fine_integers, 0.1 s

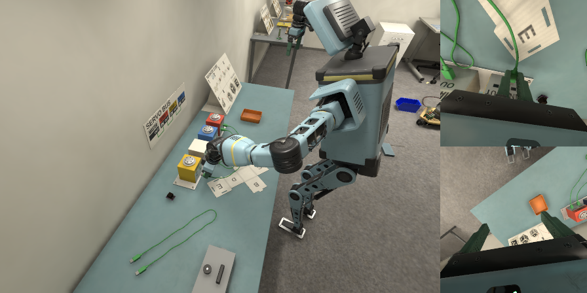R 406 -150 438, 0 0 -100, 0 100 0, 110. L 414 614 62, 24 9 -97, -35 94 1, 14. Base. Camera -66 1126 914, 45 -57 -69, -79 -61 0
40553,-15042,43788,-5,31390,24,11000,41358,61369,6166,-5069,28444,753,1398,0,0,0

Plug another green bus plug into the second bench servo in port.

40568,-15059,43803,-5,31390,25,11000,41516,61753,6164,-5073,28387,659,0,22,3,-2
